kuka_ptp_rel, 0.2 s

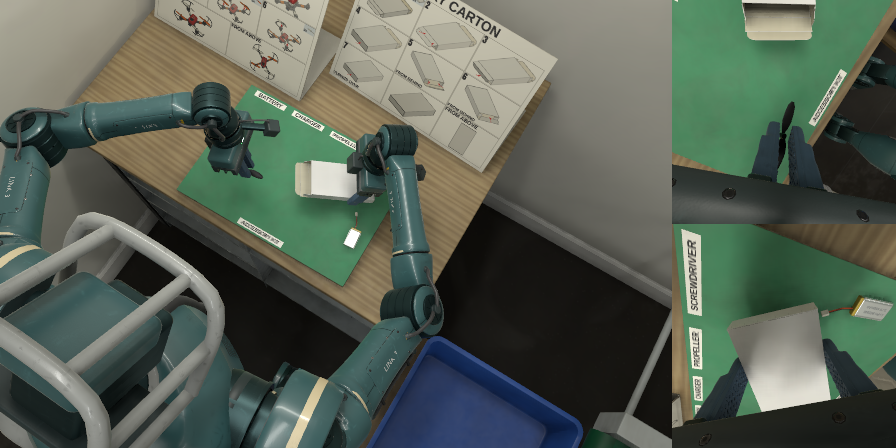R joints 54 15 -48 61 -115 93 97, 541 -93 72, -13 31 -94, -91 -42 -1, 73. L joints 68 35 -74 97 -100 87 -20, 456 103 140, -5 -19 -98, -98 -17 9, 11. Torso joints 445. Base. Camera 106 -243 1242, 27 12 -95, 41 -91 1

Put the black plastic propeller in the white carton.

R: PTP_REL {A1 0.01, A2 -0.02, A3 0.00, A4 -0.07, A5 0.01, A6 -0.01, A7 -0.05}
R: GRIP(70.6)
L: PTP_REL {A1 3.98, A2 -10.20, A3 -2.41, A4 -6.26, A5 -2.08, A6 5.51, A7 10.25}
L: GRIP(7.0)
